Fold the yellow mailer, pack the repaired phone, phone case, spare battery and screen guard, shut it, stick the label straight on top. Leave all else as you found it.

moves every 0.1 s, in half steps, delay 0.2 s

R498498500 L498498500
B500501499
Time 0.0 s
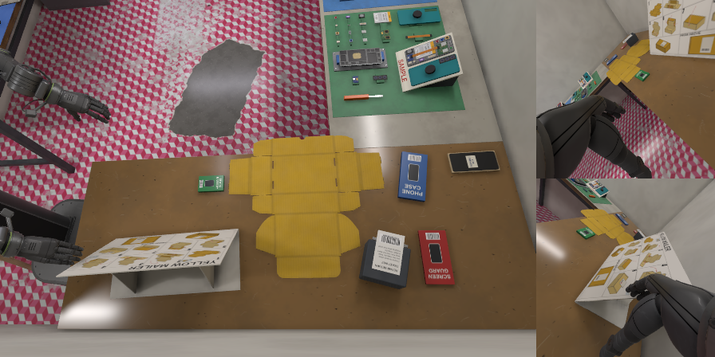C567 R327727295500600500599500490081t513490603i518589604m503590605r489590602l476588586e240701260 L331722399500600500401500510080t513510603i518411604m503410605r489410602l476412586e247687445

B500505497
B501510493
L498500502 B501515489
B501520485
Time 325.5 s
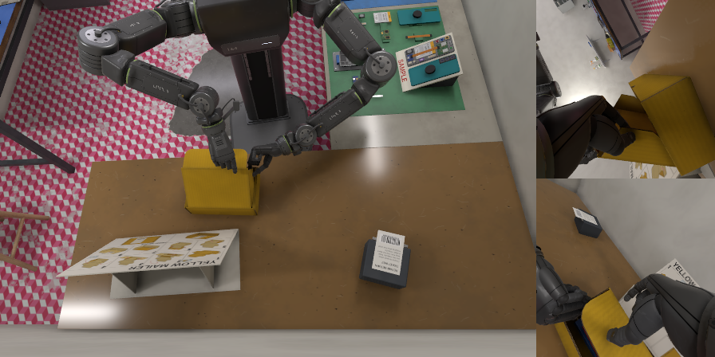C567 R447725355499600495530496405032t513508605i513570606m505536562r491533555l482533550e373658408 L460744354453523415588509454000t514466602i514456603m505462553r491464547l482465542e559716423

R497522486484510519500t502529493i503476494
R497520488481508512500t501517497i501488498m500500497r500500498l500500498
R497520492476504504500t500509499i500493499m500500497r500500498l500500498
R495520492470500497500t500501501i499501501r500500498
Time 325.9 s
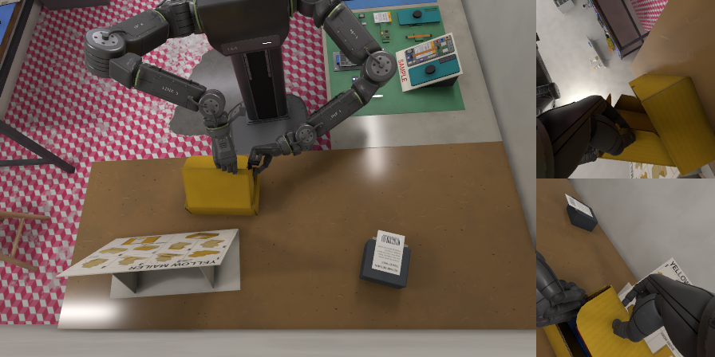C567 R447728353491599488526491404011t513523603i514556604m505536560r492533553l482533548e377659405 L459744354453523415588509453000t514466603i514456603m505462553r491464547l482465542e559716423

R495520492468498493500r500501499e493522491
R495516492466498493500 Lt502478489
R495512492464498493500m500500501l500500501
R497510494464496493500r500500501
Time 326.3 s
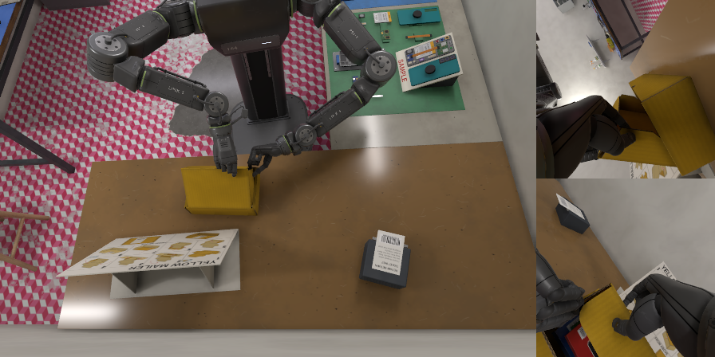C567 R447730352492596473525476406011t514523604i513557605m505536557r492534551l482533546e378661404 L459744354453522415588509454000t514466603i514456603m505462553r491464547l482465542e559716422

R497508494464496493500
R497506494474496494500m500500501
hold
R498502496
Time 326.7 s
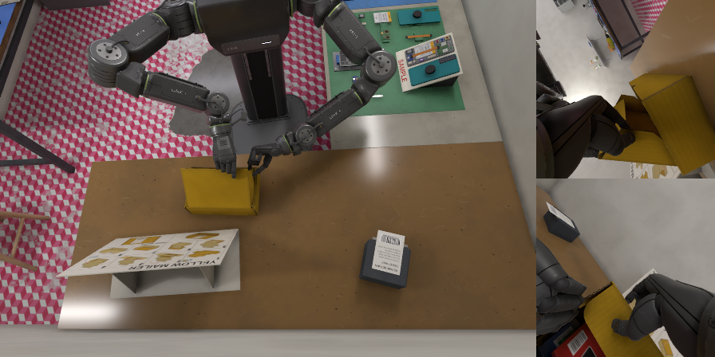C567 R446731350496589455525458413012t514522604i513557605m505536558r492534552l482533547e376665403 L460744354453522415588509454000t513466603i514456603m505462553r491464547l482465542e559716422

hold
hold
hold
hold
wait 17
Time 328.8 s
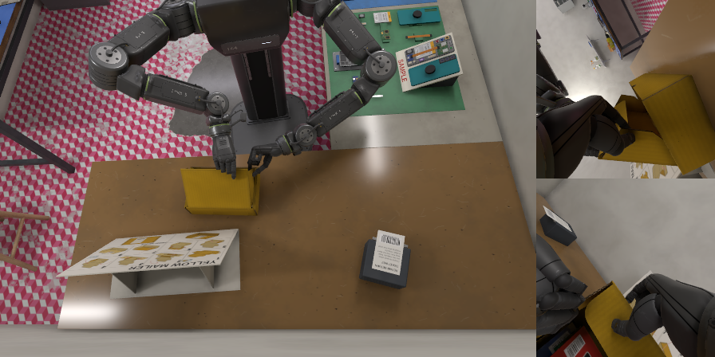C567 R446731350498588452525454415012t514522604i513557605m505536558r492534552l482533547e375667402 L460744354453522415588509454000t513466603i514456603m505462553r491464547l482465542e559716422

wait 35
Lt502479489i506525482
hold
hold
hold
hold
hold
hold
hold
hold
hold
Lt502482492i505521487
Lt501493498i502509496
Lt500501500i500499500
Lt500501500
Lt500501500i499499500
Lt501501500i500499500
Li500499500
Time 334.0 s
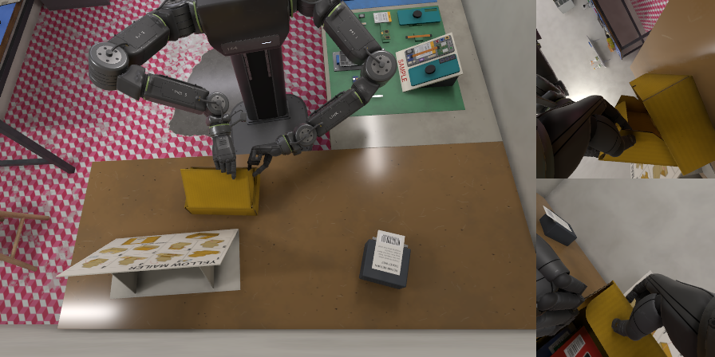C567 R446731350498588452525454415012t514522604i513557605m505536558r492534552l482533547e375667402 L460744354453522415588509453000t512469603i514455603m505462553r491464547l482465542e559716423

Lt501500499
Lt500500499
Rt500506499i501494499 Li500501500
L504498504t500502500i500499500
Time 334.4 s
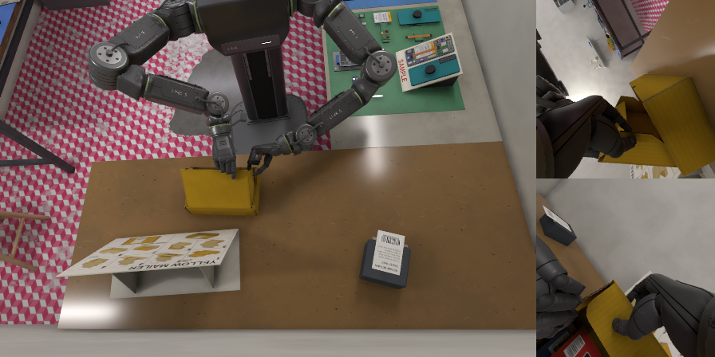C567 R446731350498588452525454415012t514523604i513558605m505536558r492534552l482533547e375667402 L460744355453523415588509453000t513470603i514454603m505462553r491464547l482465542e559716423

L526494522t500510501i499490501m500501504r500500503l500501503
Ri500495499 L556488543t500512502i499486502r500501503
L588484548t500511501i499487501m500501506r500502506l501502505
R500502502 L607482537i499493501m500500505l500501502
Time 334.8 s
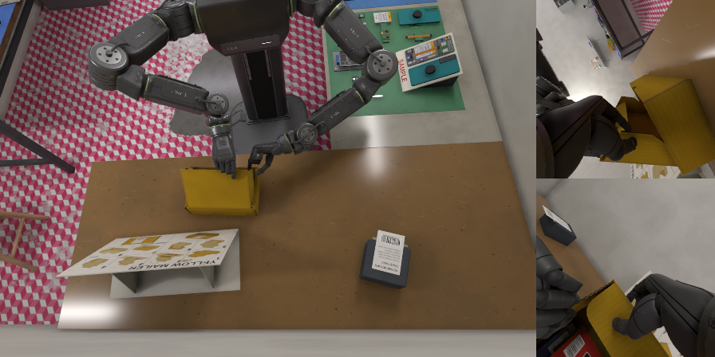C567 R446731350498588452525454415010t514524604i513557605m505536558r492534552l482533547e375667402 L461744356453523415588509453007t513475603i514448604m505463555r491464549l482465544e560716423

R499510508494496501500 L617478518t500503500m500500505r500500503l501502503
R498520518490490501500 L618472504i500499500r500500502e557440555
R500528526486484503500i501493498 L619468498t500501501r500500502e550434550
R500534528484482503500e476552496 L615466494l500500501e540442548
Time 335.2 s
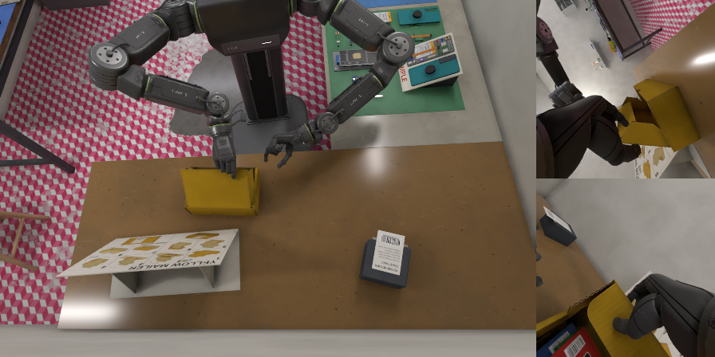C567 R446732350498587450526452416010t513524604i513557605m506536558r492534552l482533547e375668402 L479741362453522415588509453020t513483604i513438605m505463561r492466554l482468548e571710434

R500536526484482503500t500506499i502491498e468566497 L585474495m500500501
R498538524484482503500t500508498i502491498m500500499e468574499 L549484496
R498540522484482505500t499509498i502490498r500500499e466576503 Ll500499501
R498542520484482505500t499511497i502489497l501500499e471578506
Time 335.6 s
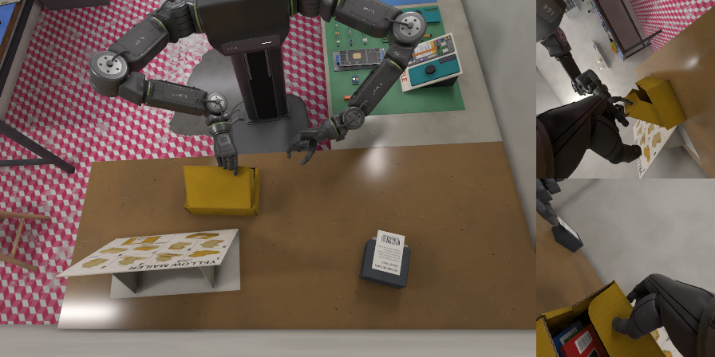C567 R447737355503581442536445425010t514524604i513557604m506536558r492534552l482533547e371677402 L496736361452522415588509453021t513484605i513438605m505464562r492466555l482468549e579700443

R498544518484482505500e469576509
R499542516484482505500e473570512
R499532512488486505500e481552508
Rt497511497m500501499r500501499
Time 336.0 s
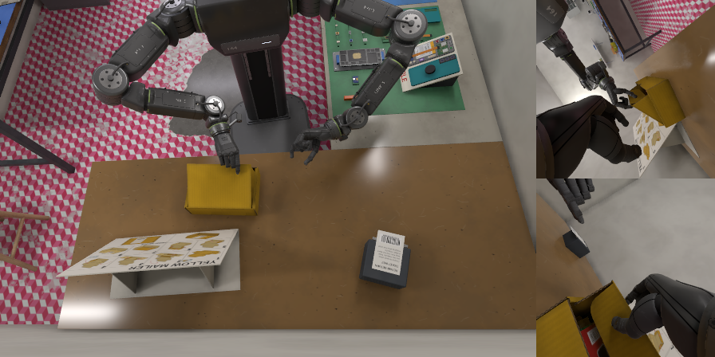C567 R447743358507576436543440433009t515524604i513555604m506536557r492534551l482533546e367686402 L497735361452523415588509453021t513484605i513438605m505464563r492466555l482467550e579700443

L500498502
hold
hold
hold
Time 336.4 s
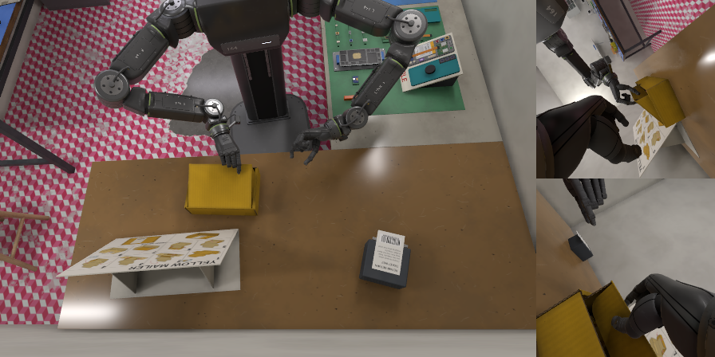C567 R447745359509574433547437438009t516525604i513555604m506537557r492535550l482533546e364692404 L497735361453523415588509453021t513484605i513438605m505464563r492466555l482467550e579700443

hold
Rt495511497i502490498 L498498502
hold
hold
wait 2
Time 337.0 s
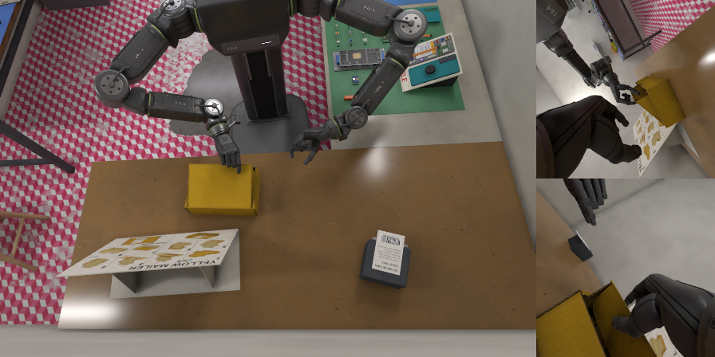C567 R447745359509573433547437438008t515525604i513555604m506537556r492535550l482533546e364693404 L497735361453523415588509453021t513484605i513438605m505464563r492466555l482467550e579700443

R498502502508504505500t497508497i502492498e500504500
R496502504513506507500t499503499i501497499e496502502
R495500506519508510500t500499500i500501500
R493500507521510510500t500499500
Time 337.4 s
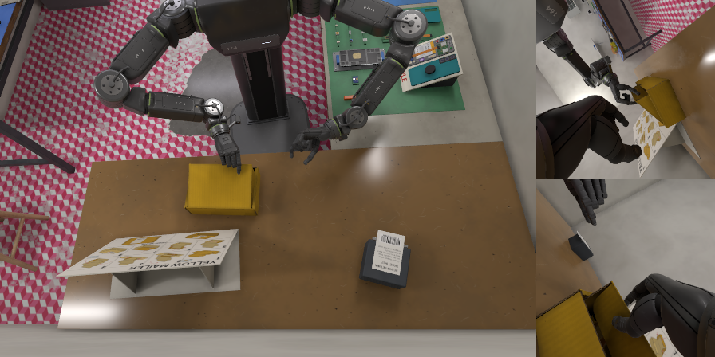C567 R447745359508575434546439436008t515526604i513556604m506537556r492535550l482533546e364693404 L497735361453523415588509453021t513484605i513438605m505464563r492466555l482467550e579700443

R493498507521510512500t498499500i500501500
R493500507523510510500i500498500
R493500509528506506500t497498500i501500500
R493504511534504503500t497494500i501500500m500500501r500500501l500500501
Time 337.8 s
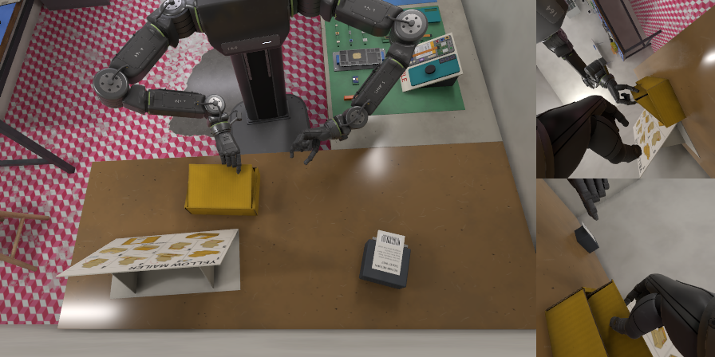C567 R446746360500582443546449427014t517522604i512561605m506537556r492535550l482533546e365691404 L497735361453522415588509453021t513484605i513438605m505464563r492466555l482467550e579700443

R495504512540502499500t496487499i501507500m500499503r500499502
R495504514542500498500t497486500i501510500m500499504r500499504
R497506514538500497500t499491500i501510500m500500504r500499503l500500501
R499510512534500497500i501507500l500500501
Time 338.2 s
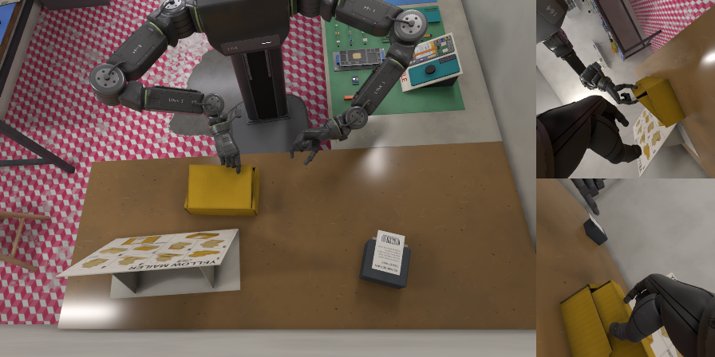C567 R445747362497591460545465418026t514513604i512568605m506537558r492534552l482533547e365687404 L497735361452523415588509453021t513484605i513438605m505464563r492466555l482467550e579700443

R501516510532500497500t499500500i501504500r500500502l500500501
R501518508530500497500t500501500i501501500m500500501l500500501e506486499
R501518508522500498500i501499500l500500501
R501516508i501497500l500499502
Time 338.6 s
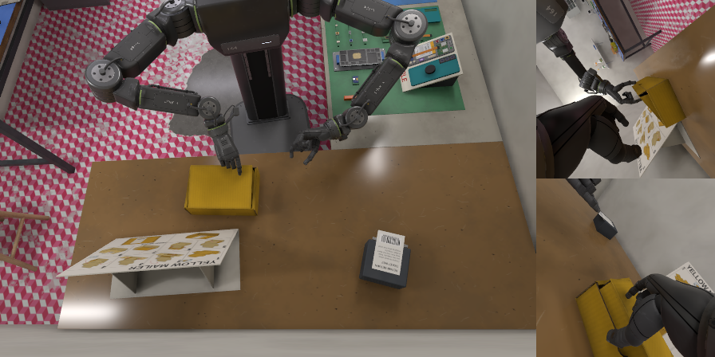C567 R445749365499598479545481412037t513508604i513578605m506537562r492534555l482533548e364684405 L497735361453523415588509453021t513484605i513438605m505464563r492466555l482467550e579700443

R499516508i501495501
R499516508i501494501
Ri500493501
Ri500493501
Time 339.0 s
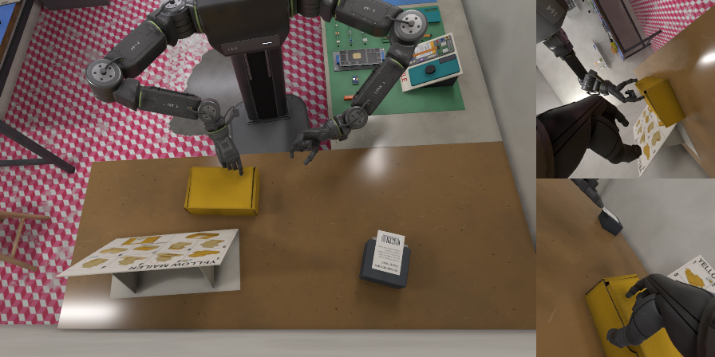C567 R445752366499599486544488411036t513508604i513578605m506537562r492534556l482532550e364684404 L497735361453523415588509453021t513484605i513438605m505464563r492466555l482467550e579700443

R500504502i500493501
Ri501492500
R498504502i501492500
Ri501491500
hold
Ri501490501
hold
